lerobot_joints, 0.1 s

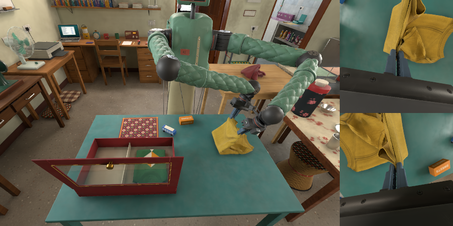R joints 93 -2 -106 100 -93 93 -77, 582 231 171, 12 -32 -94, -2 -95 32, 4. L joints 91 51 -105 102 115 -75 -136, 716 230 170, -33 -31 -89, -5 95 -31, 5. Torso joints 724. Base. Camera 1324 -220 813, -77 6 -63, 5 100 3
{"right_j1.pos": 93.1, "right_j2.pos": -2.3, "right_j3.pos": -105.7, "right_j4.pos": 100.1, "right_j5.pos": -93.1, "right_j6.pos": 93.2, "right_j7.pos": -77.3, "right_grip.pos": 4, "left_j1.pos": 90.8, "left_j2.pos": 51.1, "left_j3.pos": -105.0, "left_j4.pos": 101.7, "left_j5.pos": 114.7, "left_j6.pos": -75.1, "left_j7.pos": -136.4, "left_grip.pos": 4, "t1.pos": 724.4, "forward.pos": 0.0, "left.pos": 0.0, "turn_left.pos": 0.0}

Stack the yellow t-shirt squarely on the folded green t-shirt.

{"right_j1.pos": 92.0, "right_j2.pos": -6.6, "right_j3.pos": -106.9, "right_j4.pos": 95.1, "right_j5.pos": -92.8, "right_j6.pos": 94.4, "right_j7.pos": -78.1, "right_grip.pos": 6, "left_j1.pos": 88.7, "left_j2.pos": 53.8, "left_j3.pos": -104.4, "left_j4.pos": 100.6, "left_j5.pos": 115.2, "left_j6.pos": -74.5, "left_j7.pos": -141.0, "left_grip.pos": 6, "t1.pos": 729.2, "forward.pos": 0.0, "left.pos": 0.0, "turn_left.pos": 0.0}
